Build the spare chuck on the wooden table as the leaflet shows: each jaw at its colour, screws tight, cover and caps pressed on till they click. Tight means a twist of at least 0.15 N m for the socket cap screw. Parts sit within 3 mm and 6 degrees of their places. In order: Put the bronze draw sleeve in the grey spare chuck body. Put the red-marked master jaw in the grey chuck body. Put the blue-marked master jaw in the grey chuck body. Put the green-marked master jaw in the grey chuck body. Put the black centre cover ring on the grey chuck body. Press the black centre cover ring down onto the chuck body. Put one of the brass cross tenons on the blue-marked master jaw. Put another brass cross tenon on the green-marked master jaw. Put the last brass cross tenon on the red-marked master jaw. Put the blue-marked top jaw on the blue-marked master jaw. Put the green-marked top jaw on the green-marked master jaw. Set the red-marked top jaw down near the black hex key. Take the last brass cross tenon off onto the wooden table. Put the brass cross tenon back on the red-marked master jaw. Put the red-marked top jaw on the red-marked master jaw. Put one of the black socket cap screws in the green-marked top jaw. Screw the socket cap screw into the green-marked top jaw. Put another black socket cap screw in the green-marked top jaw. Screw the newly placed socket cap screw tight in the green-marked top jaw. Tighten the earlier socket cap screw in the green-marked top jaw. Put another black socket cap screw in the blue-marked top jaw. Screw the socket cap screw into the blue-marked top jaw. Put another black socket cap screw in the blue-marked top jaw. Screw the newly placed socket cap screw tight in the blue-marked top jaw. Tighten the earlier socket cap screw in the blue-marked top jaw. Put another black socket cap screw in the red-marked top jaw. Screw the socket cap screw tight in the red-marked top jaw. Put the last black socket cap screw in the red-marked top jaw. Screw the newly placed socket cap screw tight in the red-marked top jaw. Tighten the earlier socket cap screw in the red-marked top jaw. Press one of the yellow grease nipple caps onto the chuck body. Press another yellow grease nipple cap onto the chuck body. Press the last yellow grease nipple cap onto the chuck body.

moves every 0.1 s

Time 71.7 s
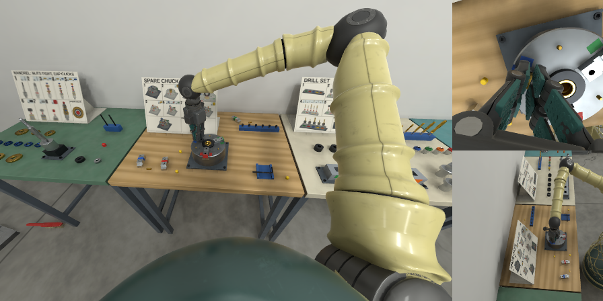C545 R468616394500600501583501445007e578518365 E485545

R500499500500500500508
hold
hold
hold
R501496501
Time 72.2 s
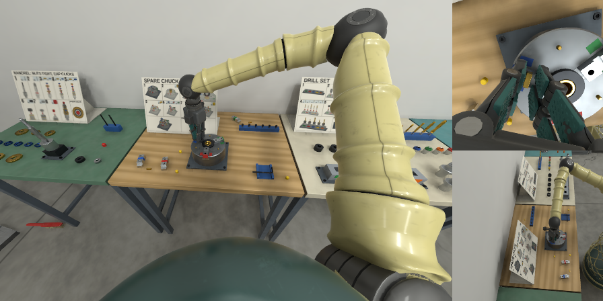C545 R469616394499600501583501445015e578518365 E485545

R503492503499501499500
R511490510499503499503e510501498
R520491518500505500505e518503497
R530494526500508500500e523503496
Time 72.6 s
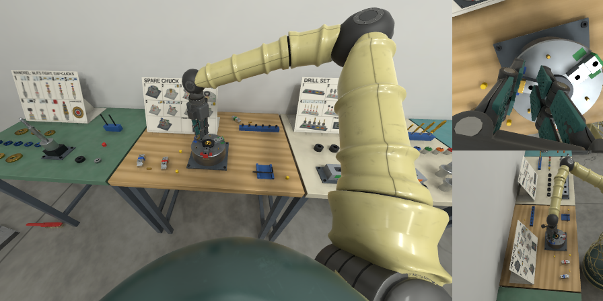C545 R474612398500600500581500441020e582518364 E485545

R536497531500510500503e525504495
R538501534500511500500e526506495
R538503534500511500503e523508496
R538505534500510499500e520508497
